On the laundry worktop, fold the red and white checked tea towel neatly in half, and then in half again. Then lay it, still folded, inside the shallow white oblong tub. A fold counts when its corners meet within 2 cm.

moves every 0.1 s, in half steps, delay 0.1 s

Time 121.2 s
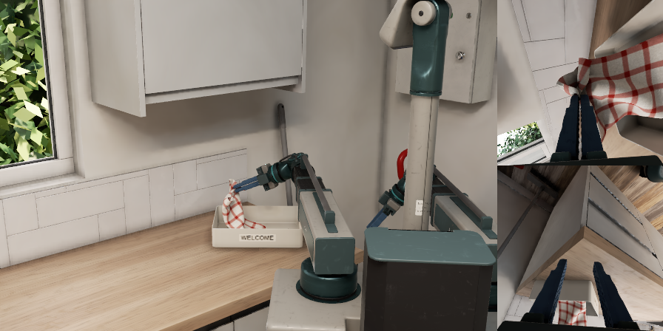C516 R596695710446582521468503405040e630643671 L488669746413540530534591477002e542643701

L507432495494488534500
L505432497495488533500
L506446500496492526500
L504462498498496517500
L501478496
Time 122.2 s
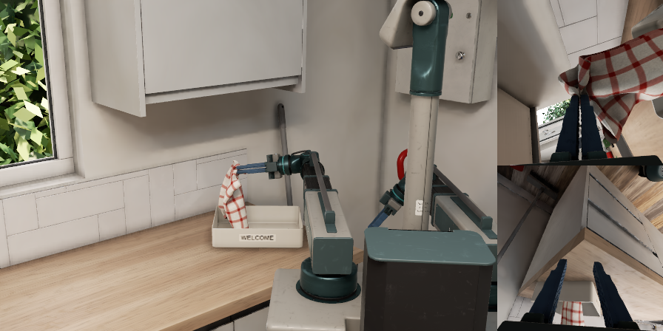C516 R596695710446582521467502406040e630643671 L490653746403515520510596474002e550643708

L498496496
hold
hold
hold
R499496499
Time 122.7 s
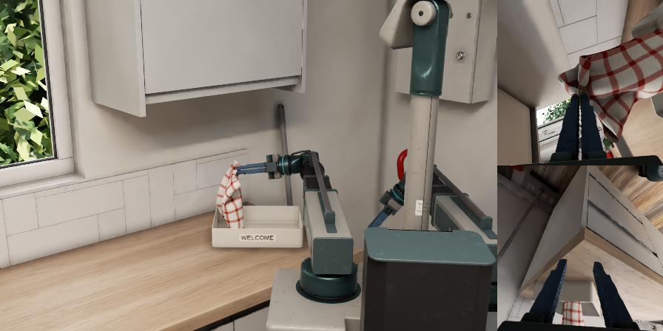C516 R596695710446582521467502406040e630643671 L489653746403515520510596474002e550643708

hold
R500496497
hold
hold
hold
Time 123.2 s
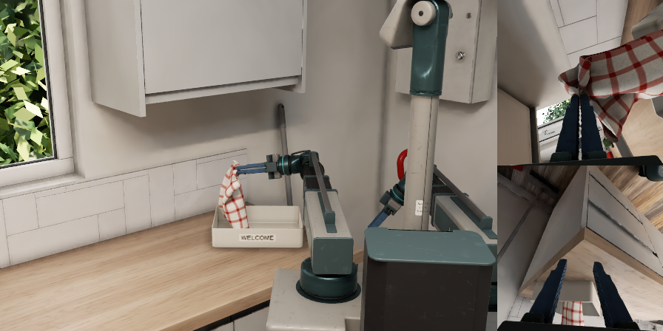C516 R596695710446582521467502406040e630643671 L489653746403515520510596474002e550643708

hold
hold
hold
hold
hold
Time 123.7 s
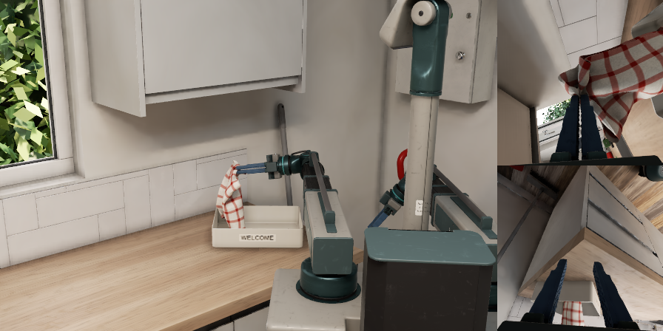C516 R596695710446582521467502406040e630643671 L489653746403515520510596474002e550643708

hold
hold
hold
hold
hold
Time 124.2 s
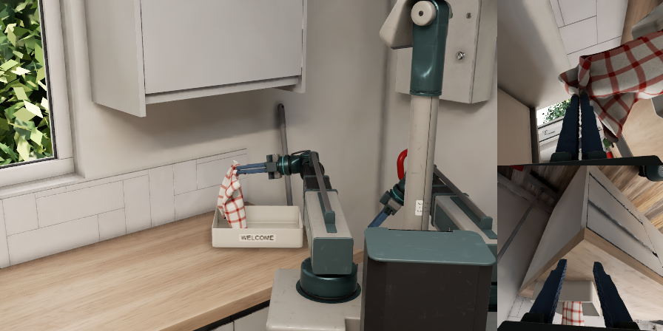C516 R596695710446582521467502406040e630643671 L489653746403515520510596474002e550643708

hold
hold
hold
hold
hold
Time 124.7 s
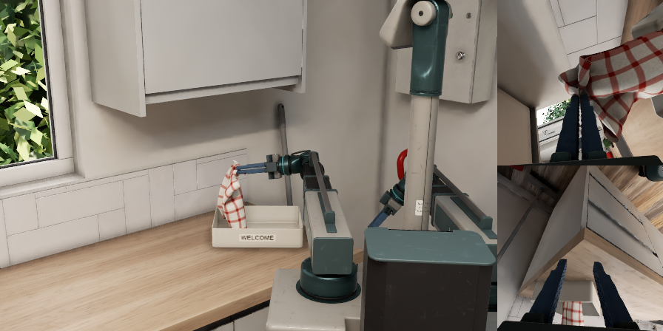C516 R596695710446582521467502406040e630643671 L489653746403515520510596474002e550643708

hold
hold
hold
hold
hold
